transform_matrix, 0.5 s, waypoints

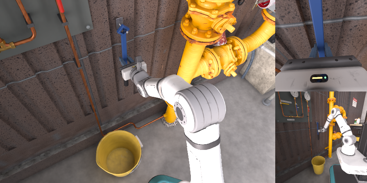R 513 -542 819, 68 -70 -22, -72 -70 0, 22. Camera 284 79 1568, 13 -52 -84, -96 -28 2
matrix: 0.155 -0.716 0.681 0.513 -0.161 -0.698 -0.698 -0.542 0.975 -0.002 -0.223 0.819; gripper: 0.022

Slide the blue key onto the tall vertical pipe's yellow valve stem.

matrix: 0.039 -0.705 0.708 0.412 -0.290 -0.686 -0.667 -0.457 0.956 -0.179 -0.231 0.852; gripper: 0.000
